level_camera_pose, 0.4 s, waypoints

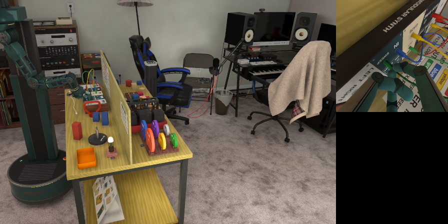R -594 883 1998, 43 58 69, 35 -81 47, 16, tips 0 28 103, 10 6 150, -8 5 149. Base. Camera 1792, 1 45 89, 100 -3 0
R352721750543558569535419547016t500500500i500500500m500500500 B500500500

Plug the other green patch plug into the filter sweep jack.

R351721749543558569535419547024t500501502i506504499m494504499
